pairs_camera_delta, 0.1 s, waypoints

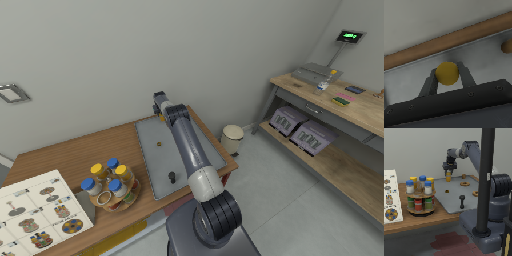R -239 -110 1008, -17 36 92, 91 -30 29, 41. Base. Camera 708, 0 -70 -71

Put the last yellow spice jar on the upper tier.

position x=+0 y=-1 z=+0 rotation rx=-0.1 ry=-0.2 rz=-0.1 grip=-9 | base forward=+0 left=+1 turn_left=+0.0
